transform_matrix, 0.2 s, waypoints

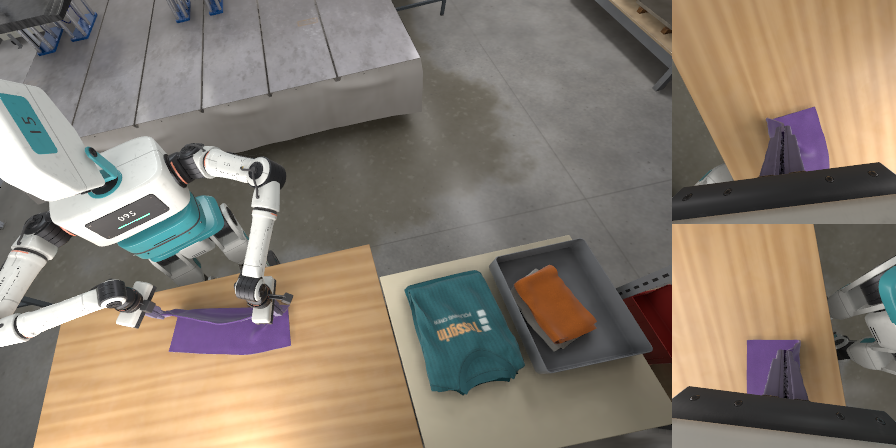R 337 -123 130, -4 -10 -99, -79 61 -3, 3. L 529 243 130, 1 -1 -100, 89 -46 1, 3. Base. Camera 876 414 1154, -46 12 -88, 46 88 -12
right matrix: -0.609 -0.792 -0.041 0.337 -0.786 0.610 -0.097 -0.123 0.102 -0.027 -0.994 0.130; gripper: 0.003
left matrix: 0.463 0.886 0.012 0.529 0.886 -0.463 -0.007 0.243 0.000 0.014 -1.000 0.130; gripper: 0.003
base: 0.000 0.000 0.000

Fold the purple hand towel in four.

right matrix: -0.591 -0.807 -0.012 0.319 -0.800 0.588 -0.115 -0.111 0.099 -0.059 -0.993 0.146; gripper: 0.002
left matrix: 0.439 0.897 0.047 0.501 0.898 -0.440 -0.005 0.260 0.016 0.045 -0.999 0.146; gripper: 0.000
